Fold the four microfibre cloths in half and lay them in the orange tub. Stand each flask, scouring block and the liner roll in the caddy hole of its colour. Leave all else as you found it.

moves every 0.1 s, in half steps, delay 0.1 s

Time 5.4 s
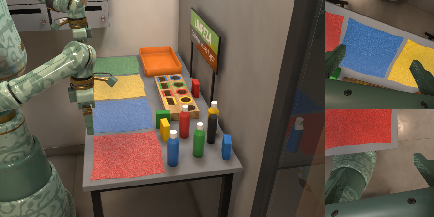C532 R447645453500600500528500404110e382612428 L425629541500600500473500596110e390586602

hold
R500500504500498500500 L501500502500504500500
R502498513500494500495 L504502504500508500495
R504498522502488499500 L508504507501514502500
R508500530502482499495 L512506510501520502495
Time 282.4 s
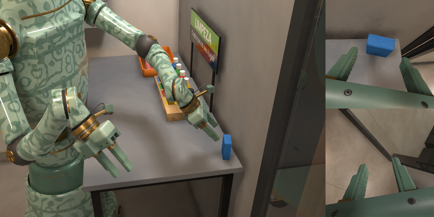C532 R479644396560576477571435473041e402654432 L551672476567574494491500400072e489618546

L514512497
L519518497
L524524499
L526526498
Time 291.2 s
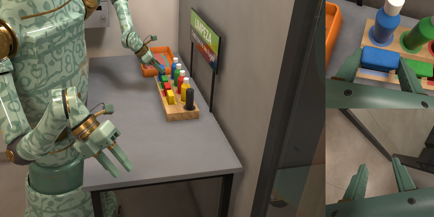C532 R479644396560576477571435473041e402654433 L503674613566574511516500401057e445578648

L500510500
L500510500
L500510500
L498510501
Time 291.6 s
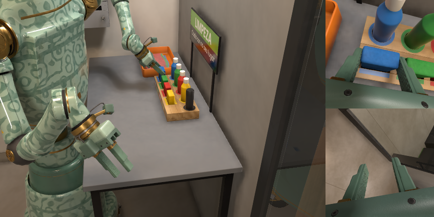C532 R479644396560576477571435473041e402654433 L504677613566574511516500401057e446580647

L498510501
L499510498
L499510498
L500510500
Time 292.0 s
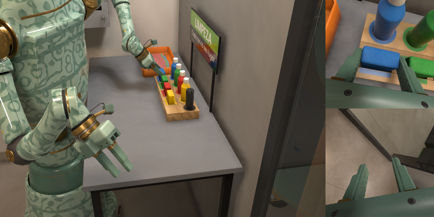C532 R479644396560576477571435473041e402654433 L503679613566574511516500401057e448581647

L500510500
L498498501
L498498501
hold
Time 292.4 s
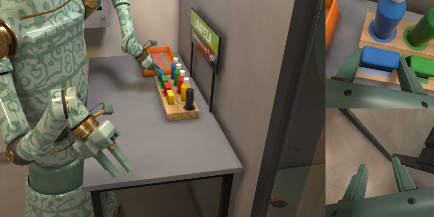C532 R479644396560576477571435473041e402654433 L503680613567574511516500401058e448582647

hold
hold
hold
L500500500500500500507
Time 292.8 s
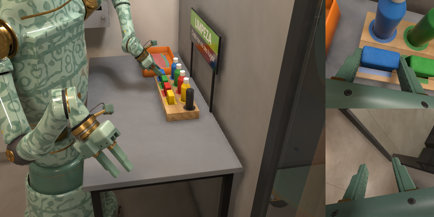C532 R479644396560576477571435473041e402654432 L503680613566574511516500401057e448582647

hold
L500498500
hold
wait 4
L497490499
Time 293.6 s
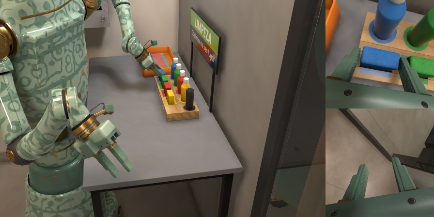C532 R479644396560576477571435473041e402654433 L504680613566574511516500401064e448582647

L496480500
L494466501499500503500
L491456500499500507504
L490450498499498512500
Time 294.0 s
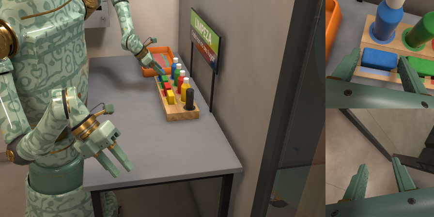C532 R479644396560576477571435473041e402654433 L503675613566575510516500401064e445578647

L489448496496498520514
L488450495495498527500
L487456491495498530510
L484462486494498532500
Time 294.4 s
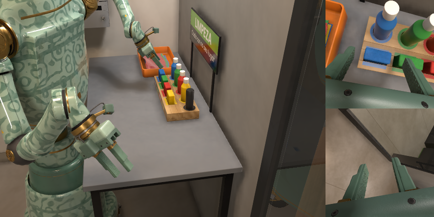C532 R479644396560576477571435473041e402654433 L500664612554584510517500402082e439568647

L480466483494496532506
L475468481493494530500
L470470479491494531506e500478491
L461472475491494531500e499482494
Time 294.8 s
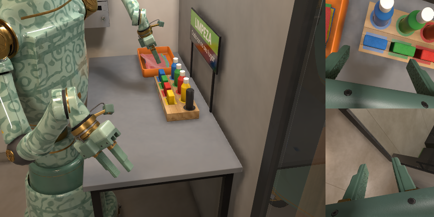C532 R479644396560576477571435473041e402654433 L496656609533594507520500402098e439559645

L457474472493494530504
L457478472492494529500
L460484473493494526500
L467490478496496520500
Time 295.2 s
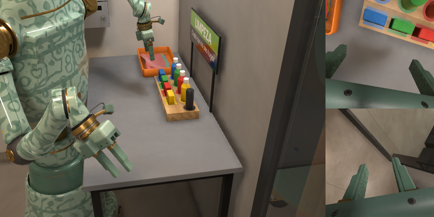C532 R479644396560576477571435473041e402654433 L488650603511599502524500403108e439555644

L475494486497498513500
L486496494497498508500
hold
L500500500
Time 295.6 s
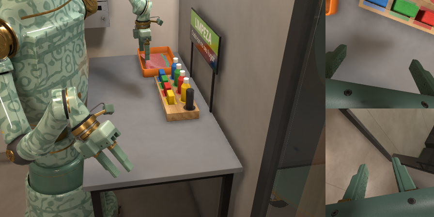C532 R479644396560576477571435473041e402654433 L482649599500600500526500404108e440554643

hold
R500500500500500500540
R500500500500500500540
R500498500500500500540
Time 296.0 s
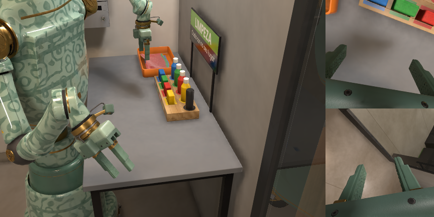C532 R479644396560576477571435473065e402654433 L482649599500600500527500404108e440554643

R498498501500500500531
hold
hold
hold
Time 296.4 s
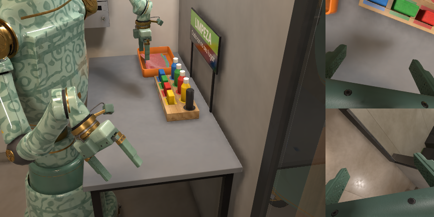C532 R479644396560576477571435473110e402654433 L482649599500600500527500404108e440554643

hold
hold
hold
hold
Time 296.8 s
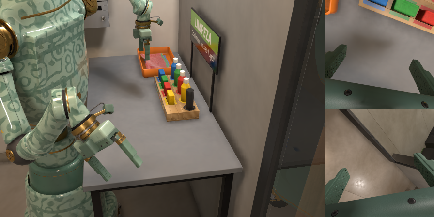C532 R479644396560576477571435473110e402654433 L482649599500600500527500404108e440554643

hold
hold
hold
hold
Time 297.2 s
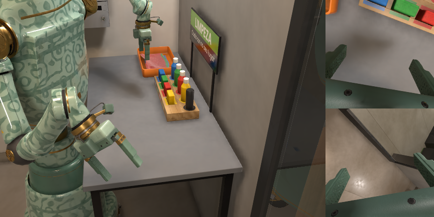C532 R479644396560576477571436473110e402654433 L482649599500600500527500404108e440554643

done
